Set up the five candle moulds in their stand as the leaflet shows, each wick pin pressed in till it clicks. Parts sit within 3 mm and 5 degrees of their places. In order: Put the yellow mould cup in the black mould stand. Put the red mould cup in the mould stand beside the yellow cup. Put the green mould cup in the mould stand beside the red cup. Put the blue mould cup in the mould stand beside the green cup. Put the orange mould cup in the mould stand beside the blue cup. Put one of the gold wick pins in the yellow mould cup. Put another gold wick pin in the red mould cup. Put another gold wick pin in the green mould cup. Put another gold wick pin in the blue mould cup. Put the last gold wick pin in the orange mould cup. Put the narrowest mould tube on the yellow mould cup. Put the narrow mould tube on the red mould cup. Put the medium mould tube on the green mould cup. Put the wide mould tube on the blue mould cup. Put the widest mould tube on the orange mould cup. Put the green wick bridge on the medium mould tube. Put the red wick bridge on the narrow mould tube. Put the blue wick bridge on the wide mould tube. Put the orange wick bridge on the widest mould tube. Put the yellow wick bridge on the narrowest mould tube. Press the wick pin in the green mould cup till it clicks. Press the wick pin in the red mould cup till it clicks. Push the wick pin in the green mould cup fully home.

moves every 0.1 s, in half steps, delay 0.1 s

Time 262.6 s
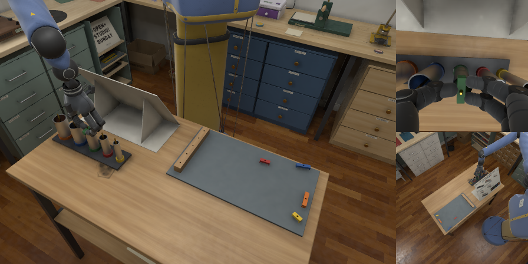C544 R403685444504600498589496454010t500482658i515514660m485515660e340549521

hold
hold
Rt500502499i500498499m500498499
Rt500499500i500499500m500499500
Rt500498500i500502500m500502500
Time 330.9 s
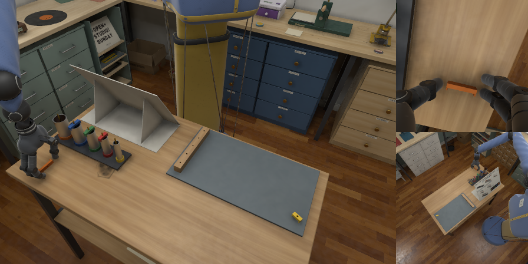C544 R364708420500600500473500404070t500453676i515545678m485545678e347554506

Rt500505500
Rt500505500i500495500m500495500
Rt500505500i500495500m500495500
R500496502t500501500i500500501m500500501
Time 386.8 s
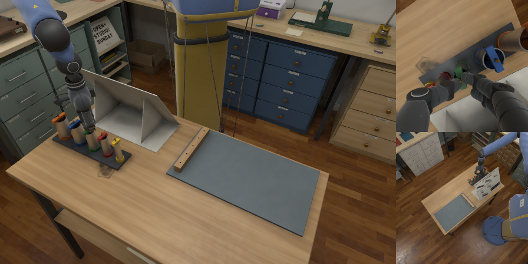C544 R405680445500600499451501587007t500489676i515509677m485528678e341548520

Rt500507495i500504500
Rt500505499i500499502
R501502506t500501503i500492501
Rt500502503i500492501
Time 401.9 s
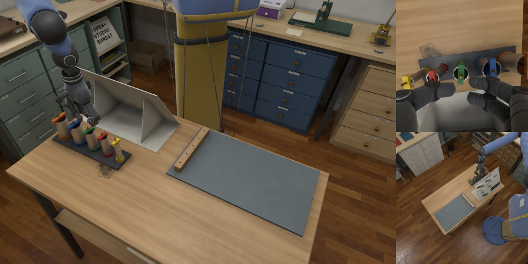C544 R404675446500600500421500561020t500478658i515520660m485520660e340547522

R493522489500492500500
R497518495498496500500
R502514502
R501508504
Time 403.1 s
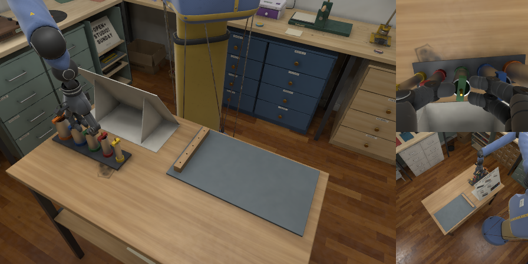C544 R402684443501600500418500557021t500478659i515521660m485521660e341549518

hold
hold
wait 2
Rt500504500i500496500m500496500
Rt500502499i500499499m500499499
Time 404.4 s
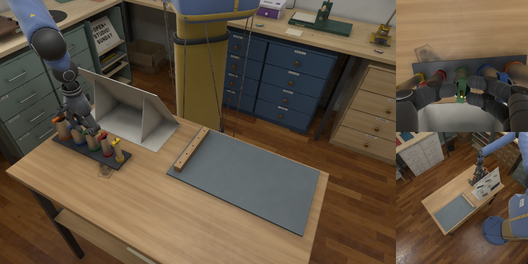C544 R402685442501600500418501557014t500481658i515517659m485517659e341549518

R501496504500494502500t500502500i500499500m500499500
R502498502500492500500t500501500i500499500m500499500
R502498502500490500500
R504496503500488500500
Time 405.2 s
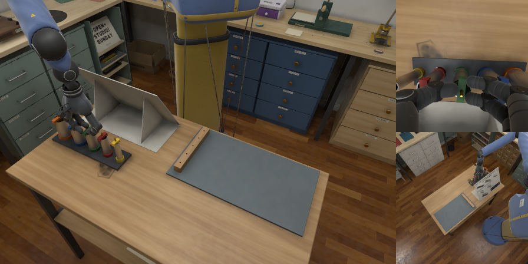C544 R402685442500600500411500545012t500483658i515516660m485516660e341549517

hold
R502498502500496500500
R502498502500492500500
hold
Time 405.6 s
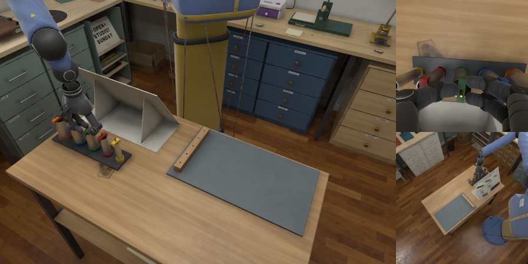C544 R402685442500600500410500544012t500483658i515516660m485516660e341549517

hold
Rt500497500i500503500m500503500
hold
hold
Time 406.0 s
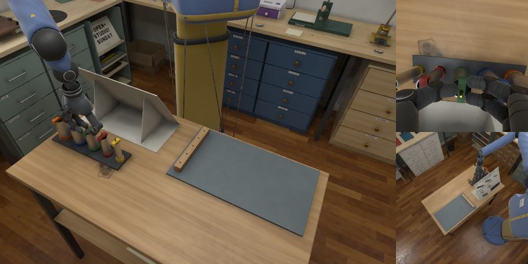C544 R402685442500600500409500542014t500481658i515517660m485517660e341549517

hold
hold
R502494502
hold
R501484504
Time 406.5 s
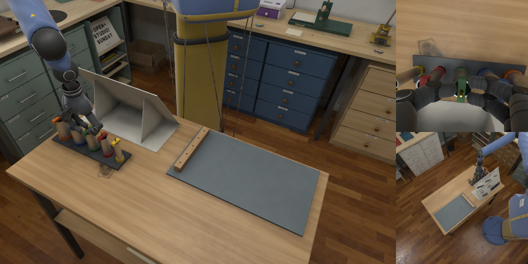C544 R402685442500600500409500542017t500480658i515519660m485519660e341549517

R501474504
R504466503
R506460499
R519458495
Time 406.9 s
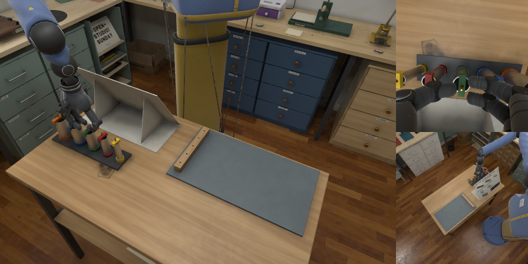C544 R402679442500600500409500542017t500480658i515519660m485519660e341548519

R534460491
R536466491
R529476492
R519486497
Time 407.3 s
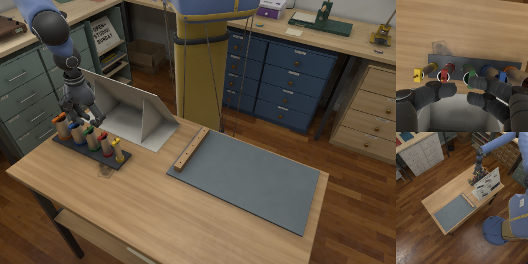C544 R408672440500600500409500542017t500480658i515519660m485519660e342548517

R506494501
hold
hold
Rt500496500i500504500m500504500
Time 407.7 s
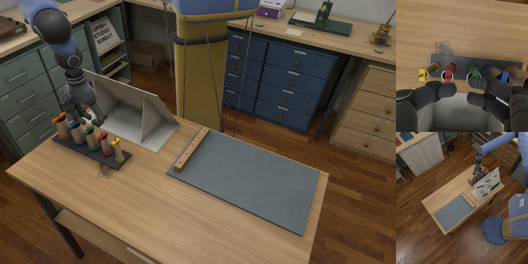C544 R410671440500600500409500542017t500480658i515519660m485519660e342548515

Rt500487500i500512500m500512500
Rt500483505i500520509m500520509
Rt500481514i500525518m500525518
Rt500475517i500522515m500522515
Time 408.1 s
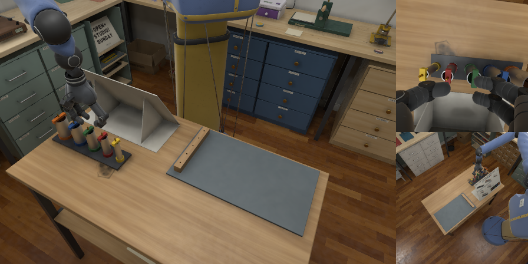C544 R410671440500600500409500542045t500466661i515534665m485534665e342548515

Rt500474512i500522508m500522508
Rt500473505i500522502m500522502
Rt500470501i500529501m500529501
Rt500470500i500531501m500531501
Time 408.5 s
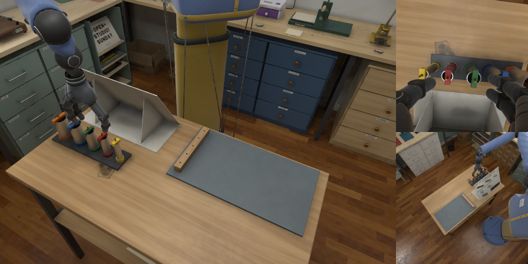C544 R410671440500600500409500542106t500434676i515563678m485563678e342548515

Rt500479500
Ri500511500m500512500
Rt500497500i500503500m500503500
Rt500498500
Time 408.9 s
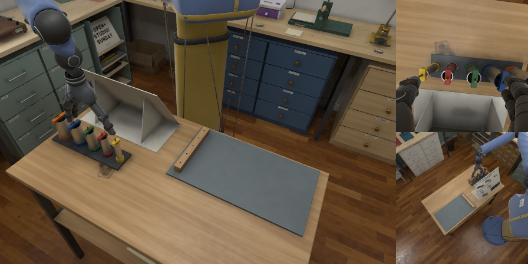C544 R410671440500600500409500542153t500408677i515590678m485591678e342548515

R504496503500506500500t500499500
R508496501500514500500
R510498499500522500500t500501500
R510498499500530502500
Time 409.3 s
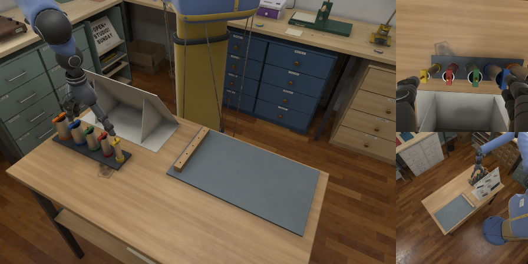C544 R411671439500600500413500548153t500407677i515590678m485591678e343548515

R510498499500534502500
R510498499500536500500
R510498499498536500500
R510498499498536500500
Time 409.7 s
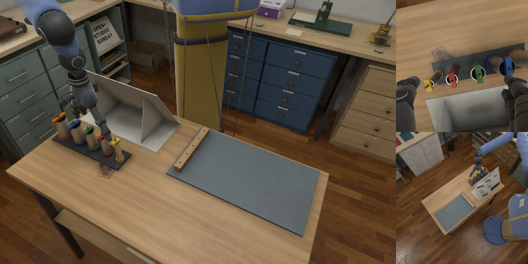C544 R412671438500600500429500570153t500408677i515590678m485591678e343548513

R510496501500536500500
R508496499500536500500
R508498499500536502500
R508498499500536502500
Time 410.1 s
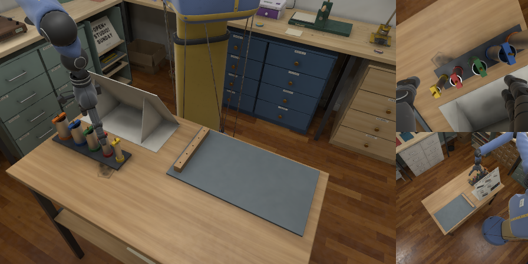C544 R414671438499600500451500587153t500408677i515590678m485591678e344549511

R510498499500536500500e501496490
R510498499500536500500
R510496499500536500500
R510498501500534500500
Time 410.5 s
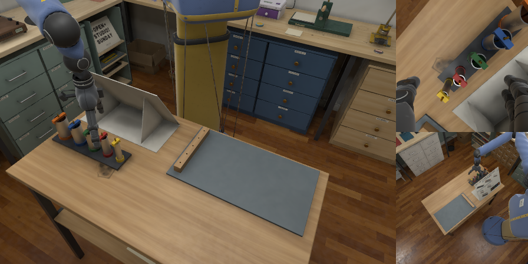C544 R416672437499600500478500598153t500408677i515590678m485591678e345548509

R510498499498528500500
R508498499500520502500
R506510501500512502500
R504526503
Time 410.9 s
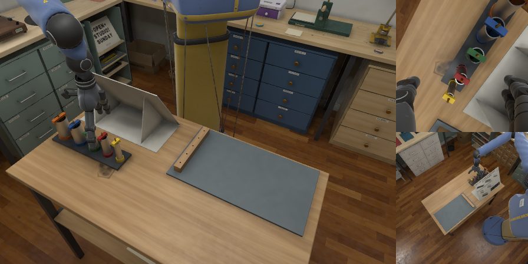C544 R417672436498600500497500600153t500408677i515590678m485591678e346549507

R501544504
R502556502
R502562502
R502562502
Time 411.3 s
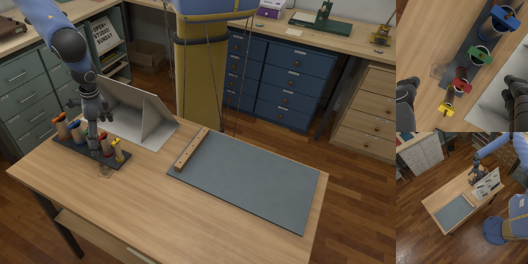C544 R418684436498600500498500600153t500408677i515590678m485590678e348551504

R500552502e508508485
R501538504
R502518502
R501506504
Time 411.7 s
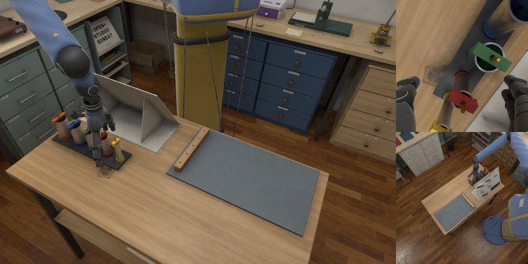C544 R417695437498600500498500600153t500408677i515590678m485590678e350553500

hold
hold
R502520502
R502542502
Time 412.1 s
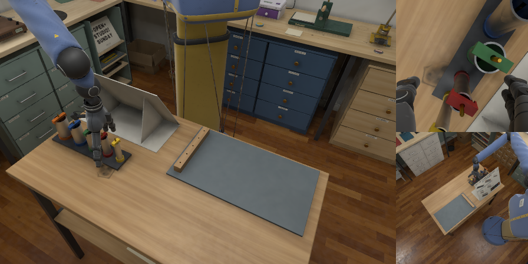C544 R418696436498600500498500600153t500408677i515590678m485590678e350554500

R502544502
R502532500
R501524504
R501514504
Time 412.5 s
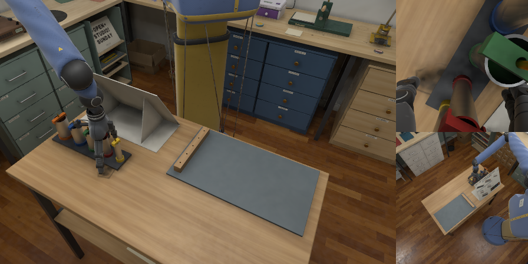C544 R418706436498600500498500600153t500408677i515590678m485590678e352557496

R502506502
R504502503
R504502503
hold
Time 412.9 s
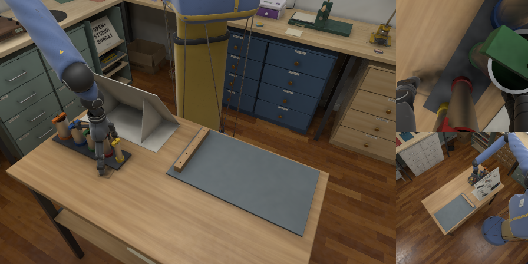C544 R418707437498600500498500600153t500408677i515590678m485590678e353558496

R502500502
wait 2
R501504504
R501508504
R501512504
R501516506
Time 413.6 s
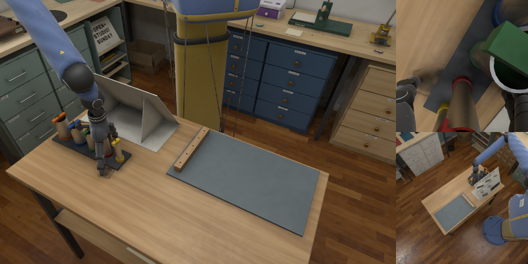C544 R418708436498600500498500600153t500408677i515590678m485590678e353558496

R499516506
hold
hold
hold
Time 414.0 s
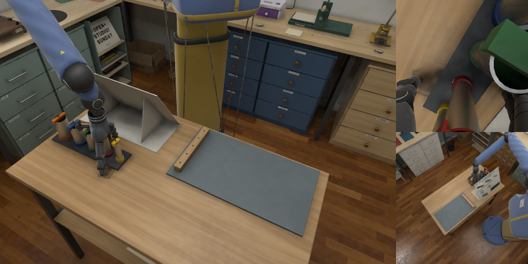C544 R418708436498600499498500600153t500408677i515590678m485590678e353558495

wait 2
R501510506
R501506504
R499502504
R499498504
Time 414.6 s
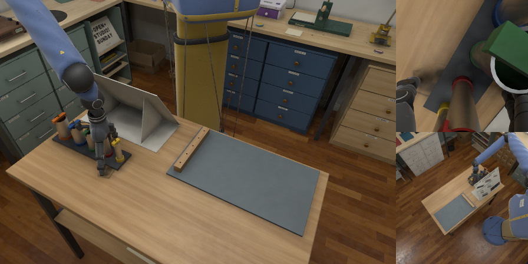C544 R418708436498600500498500600153t500408677i515590678m485590678e353558496

R499498504
R499496506
R499486506
R501470504
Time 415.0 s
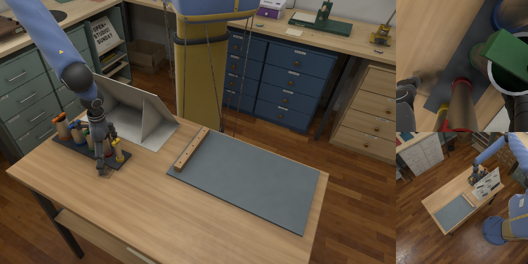C544 R417707437498600500498500600153t500408677i515590678m485590678e353558496

R502444502
R501428504
R502450502
R502482502
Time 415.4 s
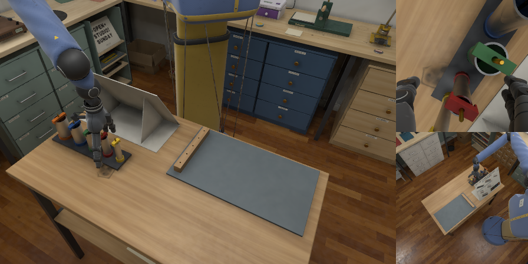C544 R417695437499600499498501600153t500408677i515590678m485590678e350555500

hold
hold
hold
R501480504t500504500i500496500m500496500
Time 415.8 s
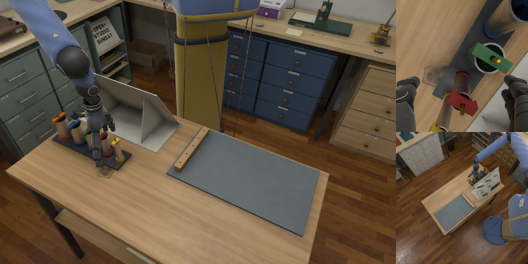C544 R417695436498600500498500600153t500408677i515590678m485590678e350554501

R501460504t500512500i500488500m500488500
R502444502t500512500
R504434503t500510499i500490499m500490499
R501432504t500508499i500490499m500490499
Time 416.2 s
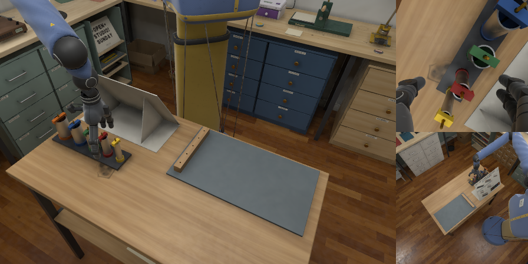C544 R417686437498600499498501600137t500420677i515579679m485579679e348553503

R502434502t500506500i500489500m500489500e490478513
R502446502502500500500t500506500i500488500m500488500e495484509
R502456500t500506500i500488500m500488500
R503476505502494500500t500507500i500488500m500488500
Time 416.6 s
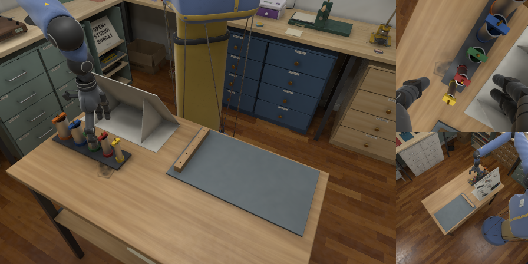C544 R417673437499600500498500600116t500428677i515566678m485566678e346549507

R505490505500486500500t500508500i500488500m500488500
R505496505500480500500t500509500i500488500m500488500
R505496505500476500500t500509500i500488497m500488497
R507496505500472498500t500509500i500488492m500488492
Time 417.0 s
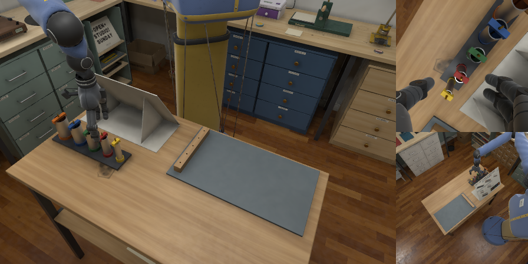C544 R418671437499600500486500599092t500437677i515551678m485551678e346548507

R507496505500470498500t500509500i500491491m500489488
R505496505500472500500t500509500i500495492m500495492
R505496505500474500500t500511496i500497495m500498495
R507496505500480500500t500512490
